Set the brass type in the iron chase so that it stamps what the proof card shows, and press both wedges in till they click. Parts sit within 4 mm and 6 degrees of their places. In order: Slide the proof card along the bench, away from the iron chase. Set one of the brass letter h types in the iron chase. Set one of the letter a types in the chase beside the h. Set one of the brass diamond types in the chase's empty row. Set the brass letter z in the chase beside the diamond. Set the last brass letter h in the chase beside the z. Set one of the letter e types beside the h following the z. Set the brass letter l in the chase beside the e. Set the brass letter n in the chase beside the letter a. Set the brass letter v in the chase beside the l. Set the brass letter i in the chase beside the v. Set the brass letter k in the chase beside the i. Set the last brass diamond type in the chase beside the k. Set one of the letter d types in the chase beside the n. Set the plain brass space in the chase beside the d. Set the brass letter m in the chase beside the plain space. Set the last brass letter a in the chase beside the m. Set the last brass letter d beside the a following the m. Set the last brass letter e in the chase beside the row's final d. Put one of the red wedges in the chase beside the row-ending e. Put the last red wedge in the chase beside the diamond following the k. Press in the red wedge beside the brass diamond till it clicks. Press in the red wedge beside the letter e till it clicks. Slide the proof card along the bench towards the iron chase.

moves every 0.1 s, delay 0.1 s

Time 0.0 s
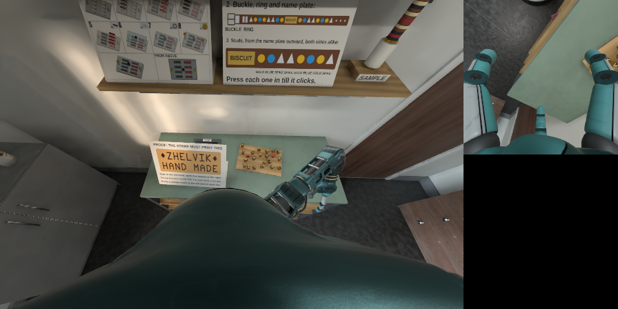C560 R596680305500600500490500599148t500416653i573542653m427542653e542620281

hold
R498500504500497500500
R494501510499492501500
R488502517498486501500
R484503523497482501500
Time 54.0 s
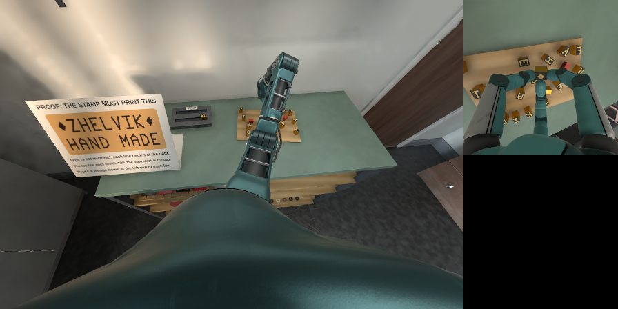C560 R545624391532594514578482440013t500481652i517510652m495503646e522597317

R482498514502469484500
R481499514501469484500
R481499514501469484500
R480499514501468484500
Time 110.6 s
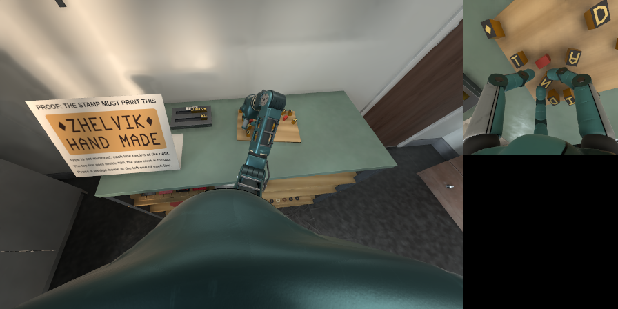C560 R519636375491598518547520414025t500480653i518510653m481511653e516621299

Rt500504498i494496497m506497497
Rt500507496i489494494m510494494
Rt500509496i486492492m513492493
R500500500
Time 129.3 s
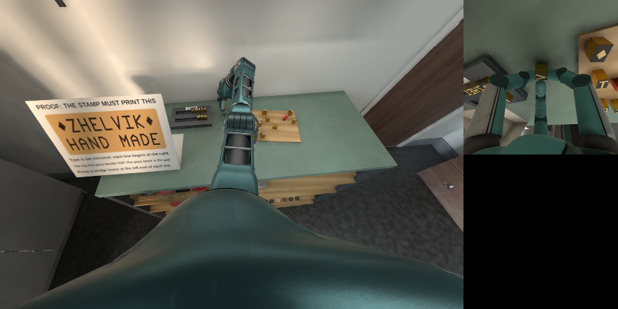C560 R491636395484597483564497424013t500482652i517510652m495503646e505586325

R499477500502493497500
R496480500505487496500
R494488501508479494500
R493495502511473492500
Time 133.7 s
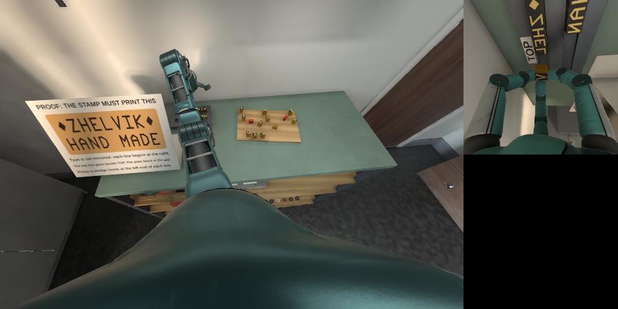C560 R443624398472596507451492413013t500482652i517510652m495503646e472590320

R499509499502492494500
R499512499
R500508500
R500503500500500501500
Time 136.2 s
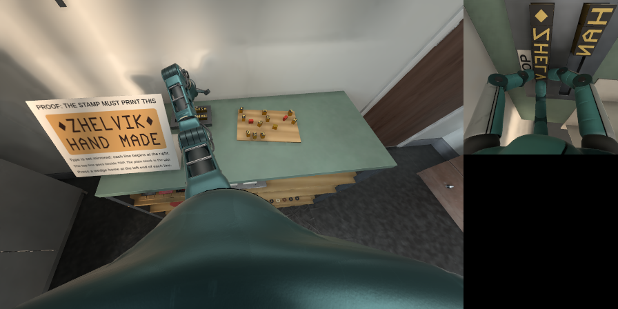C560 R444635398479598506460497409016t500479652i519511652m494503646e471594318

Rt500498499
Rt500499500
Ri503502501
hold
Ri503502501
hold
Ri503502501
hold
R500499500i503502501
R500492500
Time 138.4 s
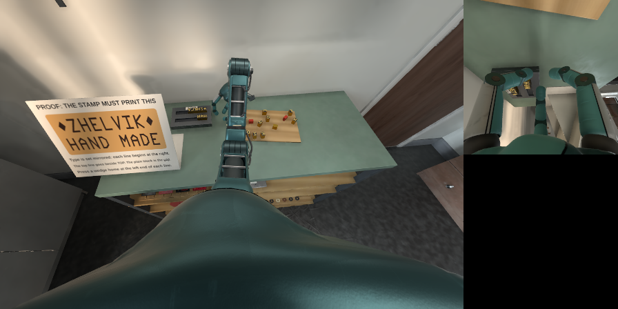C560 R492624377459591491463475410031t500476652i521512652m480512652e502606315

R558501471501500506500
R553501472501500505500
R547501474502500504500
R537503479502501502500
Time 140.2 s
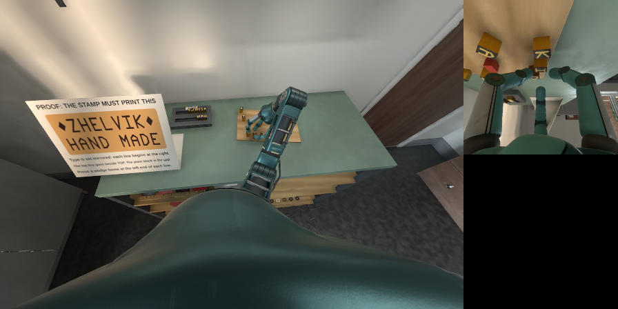C560 R525633360450587495465475410032t500476652i521512652m479512652e524618299

R500505500t500504500i496498500m503498500
R500503500t500504500
Rt500504500i496498500m503498500
R500501500t500499500i496498500m503498500
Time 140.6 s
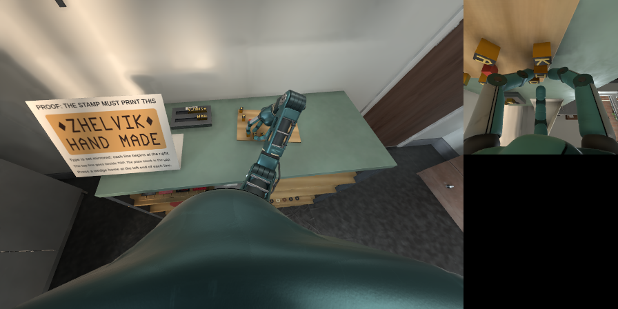C560 R525635360450586495465475410027t500479652i519511652m481511652e524619298

Rt500502499i498499499m501499499
Rt500506497i493496496m506497497
Rt500509497i491495495m508496496
Rt500505499i495497498m503498499
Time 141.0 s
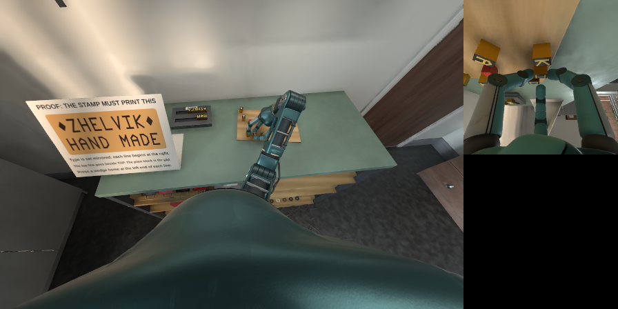C560 R525635360450586495465475410023t500479652i517510652m484509651e523619298

R500499500t500504499
R500497500
R500493500
R500486500
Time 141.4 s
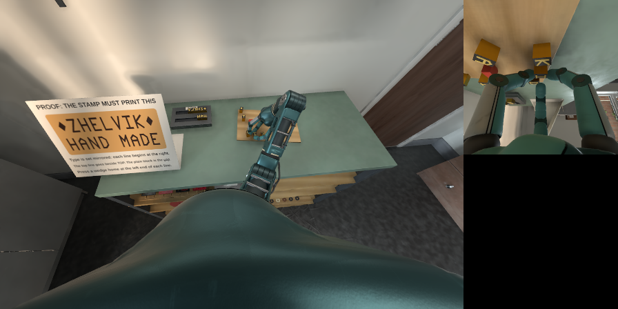C560 R525635360450586495465475410020t500480652i517510652m487507650e524619298

R498479501
R492475504t500505498i494496497
R483475509499499500500t500506497i493495496m502499499
R469482517498497501500t500507497i491495496m503498498
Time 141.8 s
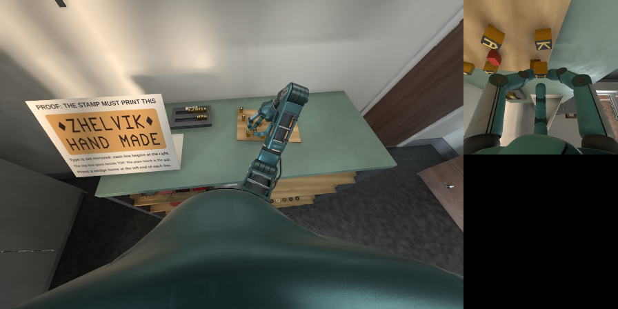C560 R523627360450586495465475410020t500480652i517510652m487507650e524615301

R456490523497497502500t500508496i490494495m505497497
R449495526497497502500t500509496i489493494m505497497
R448496526497498501500t500510496i488492494m504497498
R447497525498499501500
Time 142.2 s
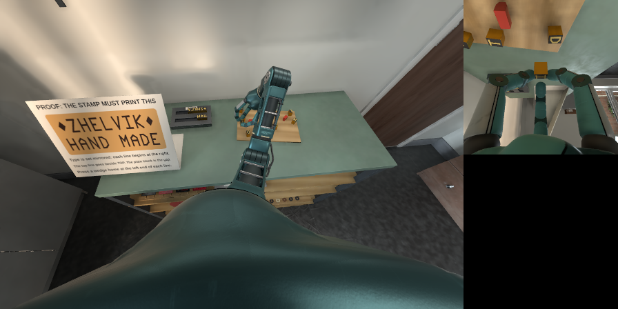C560 R507622369448585490470471409016t500481652i517510652m491505647e517609310

R447498524498500501500
R446498524
R446498524500501499500
R446498523
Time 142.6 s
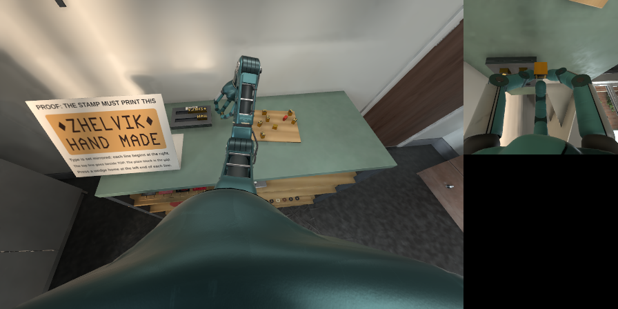C560 R484621380447584486471467410014t500481652i517510652m494504646e504603317

R446499522501502499500
R446499521502502499500
R447500520503502499500
R450502518504503499500
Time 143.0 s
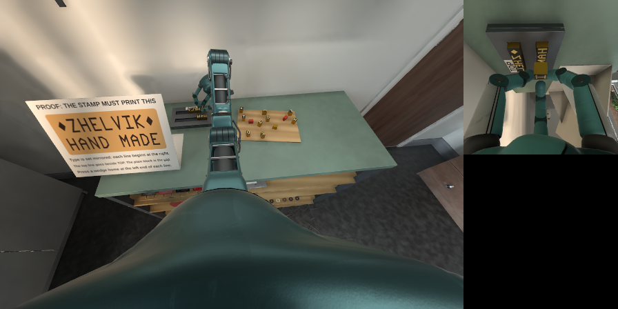C560 R462621389449585488469468411014t500481652i517510652m494503646e491595321

R456504515505503499500
R465507511504502499500
R475510508503501499500
R487511504
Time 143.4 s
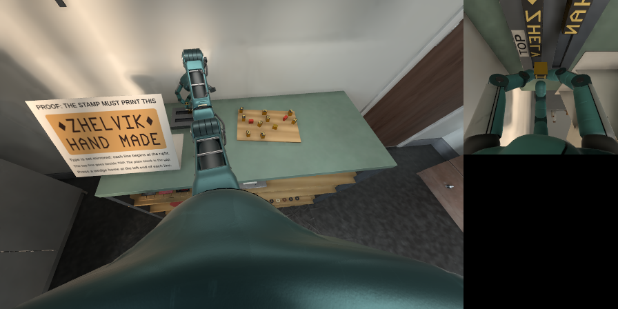C560 R443623396450586493466473410014t500481652i517510652m494503646e480589323

R496511502
R500508500501501500500
hold
hold
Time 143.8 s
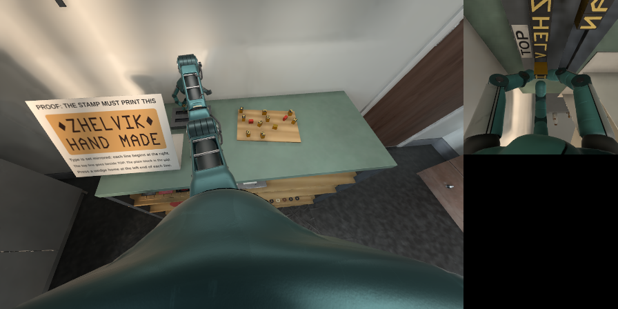C560 R439627397450587495465475410014t500481652i517510652m494503646e478589322

hold
R501504500
R501508501500499500500
R501511500
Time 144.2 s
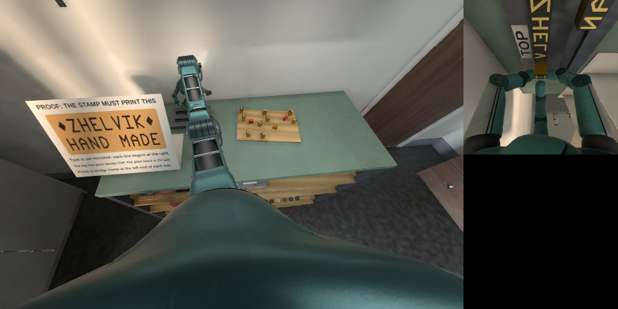C560 R439628397450587496465475410014t500481652i517510652m494503646e478590322

R501510500
R502509500
R502506500
R502504500
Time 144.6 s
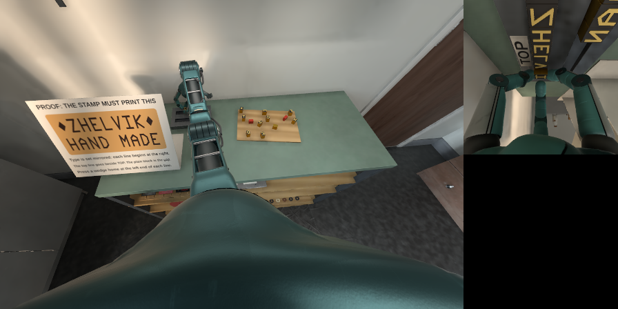C560 R440632397450587495465475410014t500481652i517510652m494503646e478591321

R502502501
R502502500
R501501500
R501501500
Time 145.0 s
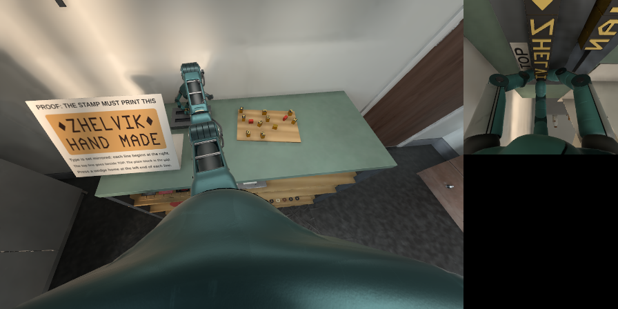C560 R441634397450587495465475410014t500481652i517510652m494503646e479592321

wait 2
R500500500
Rt500508497i491494496
Rt500503499i497498499
Rt500499500i501500500
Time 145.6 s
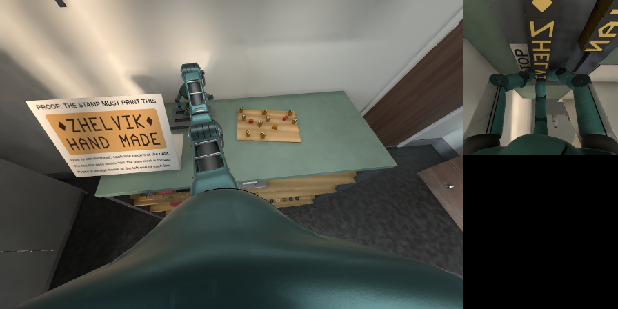C560 R441634397450587495465475410014t500481652i517510652m494503646e479592321

Rt500499500m499501500
Rt500498499i501501499m498501500
Rt500498500i502501500m497502501
Rt500497500i502501500
Ri502501500m498501500
hold
Ri500500499
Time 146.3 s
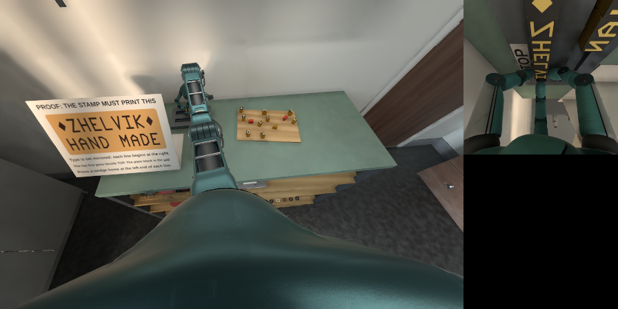C560 R441634397450587495465475410022t500477652i521512652m491505646e479592321

Ri499500500
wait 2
R500492500
R502484500
R509479498499499500500m495503503
R520480495497499501500i501500500m492505504
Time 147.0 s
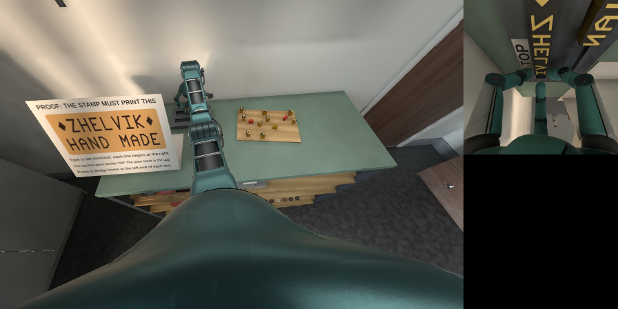C560 R441631397450587495465475410022t500476652i520511652m491505646e479591321

R535484492495498502500m491505504
R548490488493497503500m493504503
R557495483492496504500m495503502
R560497481492496505500m497502502
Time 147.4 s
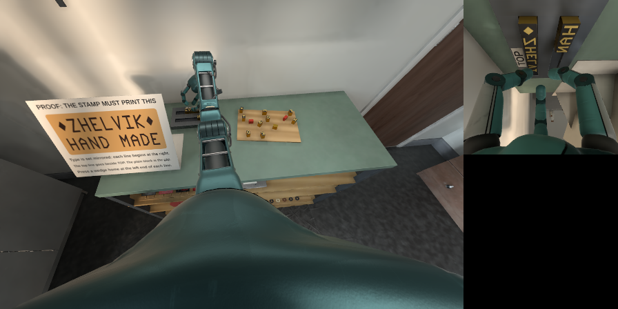C560 R454624394449585489468469410029t500476652i520512652m482510651e487591323

R561499479493496505500
R560500478494496505500
R560502477496496504500
R560502476497497504500
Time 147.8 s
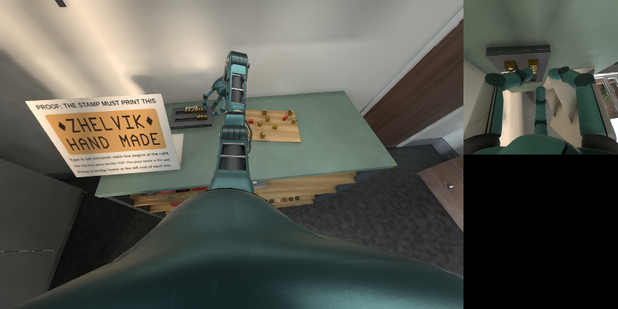C560 R479623385444580478476458412031t500476652i520512652m479512652e503596321

R560502476498498504500
R560502476499498505500
R560501475500498504500
R558501474501499504500
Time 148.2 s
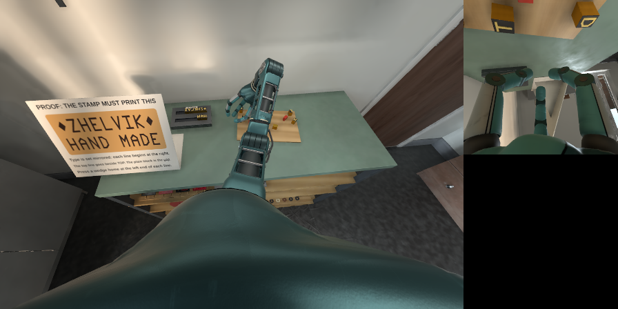C560 R505624374440575474482455413031t500476652i520512652m479512652e519600316

R553501475502500503500
R547501478503501502500
R537504482503501501500
R528507487502501501500
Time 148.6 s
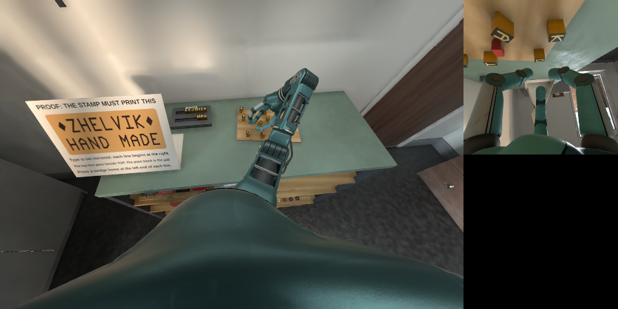C560 R527624364436573476484457411031t500476652i520512652m479512652e532602309

R515510493
R505512498
R500509500
hold
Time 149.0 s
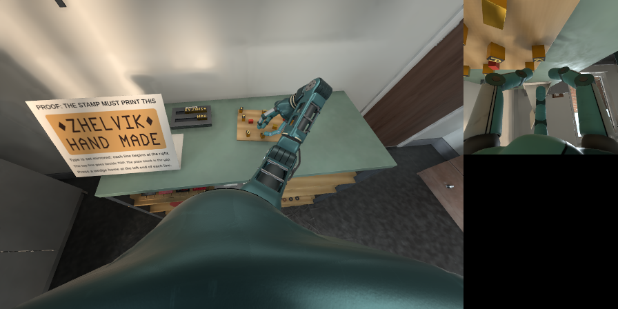C560 R535628360435573479483459410031t500476652i520512652m479512652e536604305

hold
hold
R499503500
R499508500
R499510500
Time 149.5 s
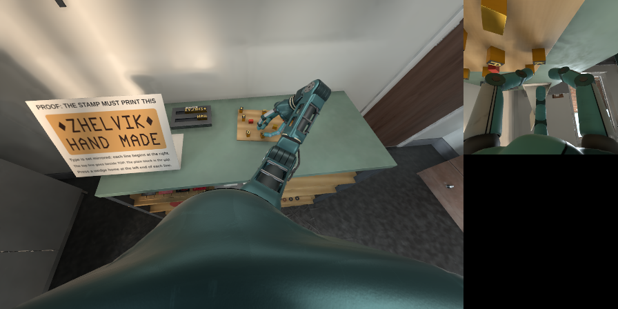C560 R535629360435573478483459411031t500476652i520512652m479512652e536604305

R500510500
R500509500
R500508500t500503500i499499500m502499500
R500505500t500505500i497498500m504497500
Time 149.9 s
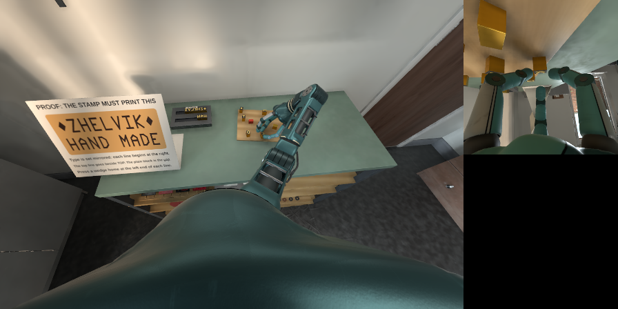C560 R535634360435573478483458411031t500476652i520512652m479512652e535606304

R500503500
Rt500504500i497498501m504497500
Rt500502499i499499499m502499499
Rt500505498i493496497m506496497
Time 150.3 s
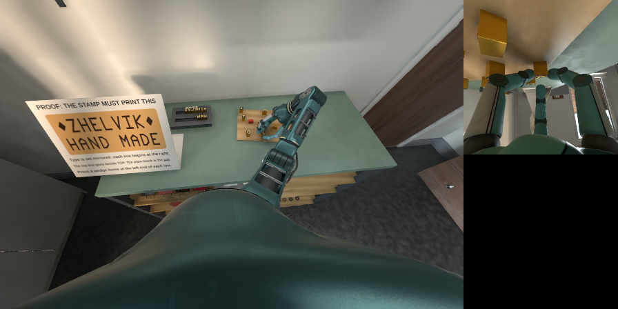C560 R535635360435573478483459411024t500480653i519511653m483510653e535606304

Rt500509496i488493494m510494494
Rt500510495i487492493m511493494
Rt500511495i487492493m509495495
Rm505497498
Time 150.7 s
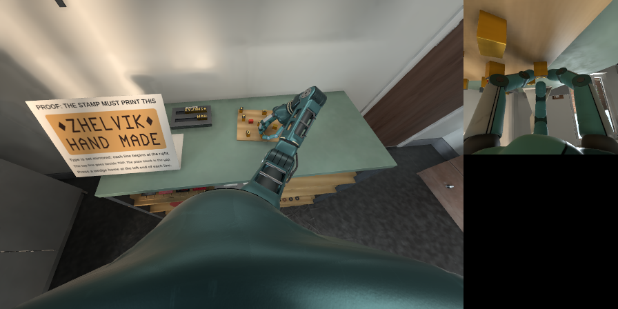C560 R535635360435573478483459411014t500481652i517510652m493504647e535606304

R500497500t500507497i491495496m498501501
R500492500t500504499i495497498m493504504
R500484500
R498477501
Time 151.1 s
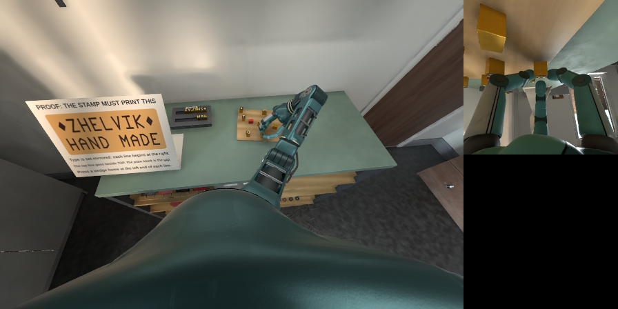C560 R535633360435573478483458411016t500481652i517510652m492505648e535606304

R489475506499499501500t500506498m499501501
R477477511498498501500t500507497i493496497m502499500
R461484518496498502500t500508496i491495496m503498498
R448491523496499502500t500509496i489494495m504497498
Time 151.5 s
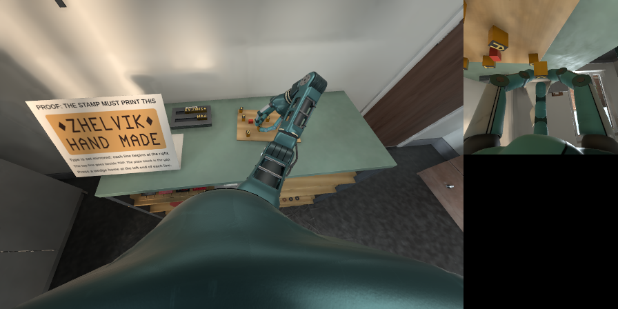C560 R528624363435572476485457411017t500481653i518510652m490506650e534602308

R441496525496499502500t500510496i488493494m505497497
R440497525496500501500t500511495i487492493
R439497525497501500500m503498498
R439497524498501500500
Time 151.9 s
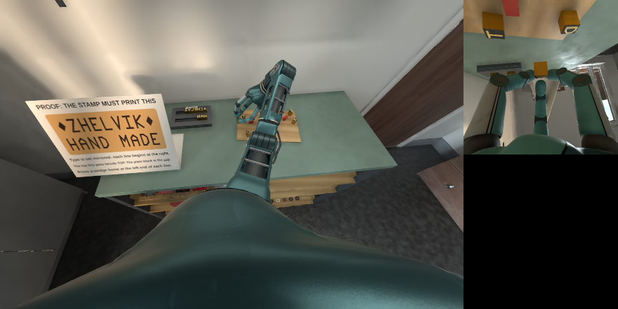C560 R504622374434569471487451414013t500481652i517510652m495503647e522598316

R439498522499502500500t500510496i487493494
R439498522500503499500
R439499522501504499500
R439499521502505499500i488493494m499500500
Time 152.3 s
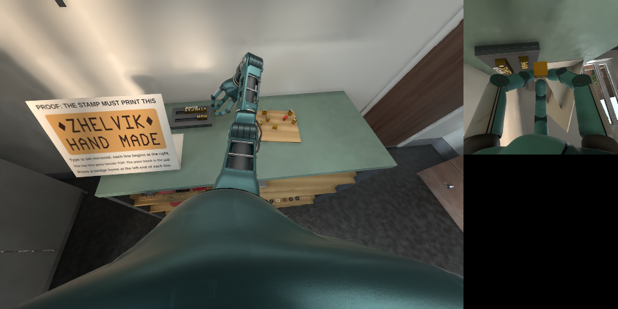C560 R478621384433569472484450415012t500481652i517510652m496502646e508593322

R438500520503505499500
R439500519504505499500t500509496i489494495m498501501
R443502517504506499500
R449503514505505499500
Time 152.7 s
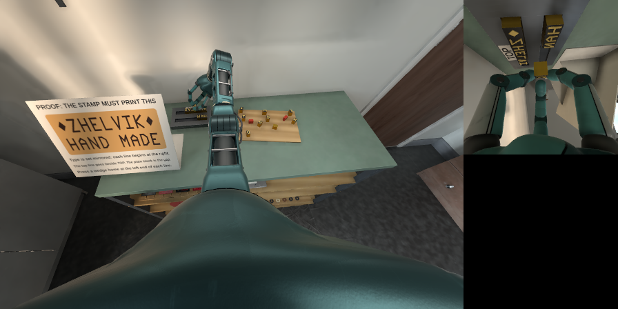C560 R452621392432571479478453415013t500481652i517510652m495503646e494587325

R460506511505504499500
R471509508504503499500
R485512504
R495512502501501500500
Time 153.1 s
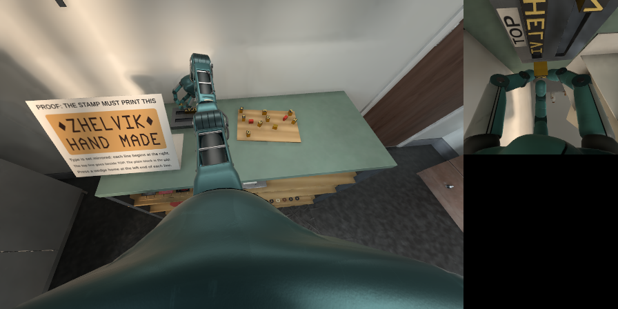C560 R436624397433573486473458413013t500481652i517510652m494503647e483584325

R500508501501501500500
hold
hold
R500500499
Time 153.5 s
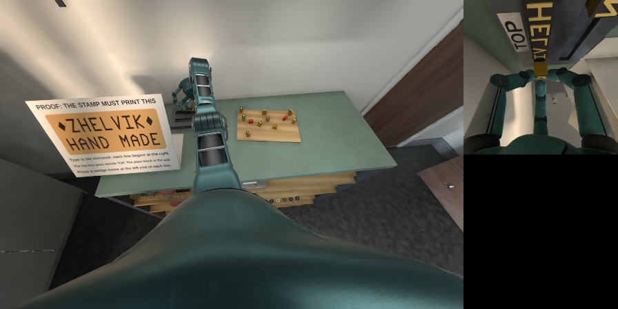C560 R436627397433573487472459413013t500481652i517510652m494503647e482585325

hold
hold
R501504500500500499500
R501508501
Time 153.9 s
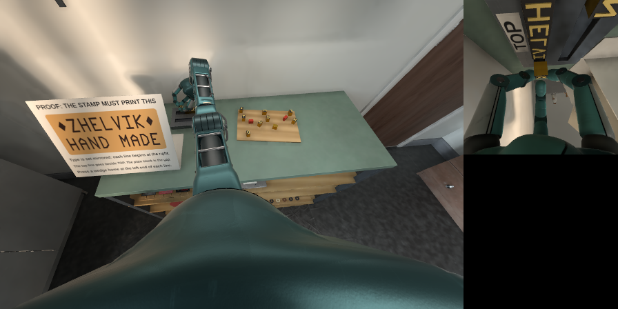C560 R436627397433573487472459413013t500481652i517510652m494503647e482585325

R500511501
R501510500
R501508500
R502506500
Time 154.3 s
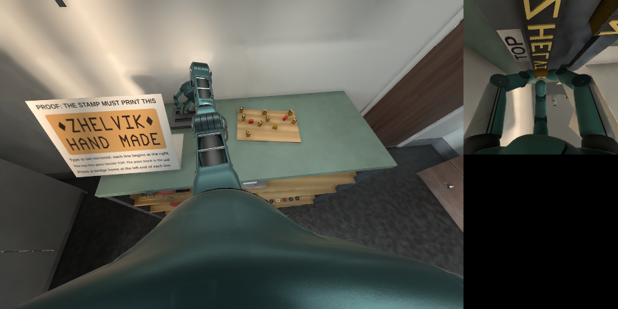C560 R436632397433573487472459413013t500481652i517510652m494503647e482585324

R502504500
R503503500
R502502500
R501502500
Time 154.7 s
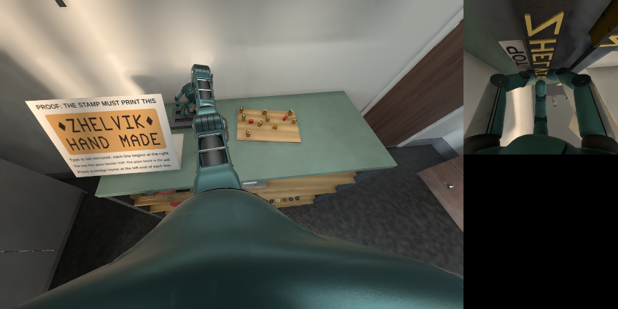C560 R437633397433573487472459413013t500481652i517510652m494503647e483586324

hold
hold
Rt500507497i491495496
Rt500502499i497498499
Rt500499500i501500500
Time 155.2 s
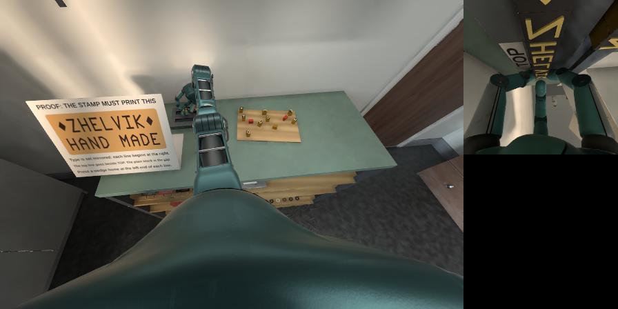C560 R437634397433573487472459413013t500482652i517510652m494503647e483586325

Rt500498500m499501500
Rt500498500i501501499m498501500
Rt500497500i502501499m497502500
Rt500495500i503502499m496502500
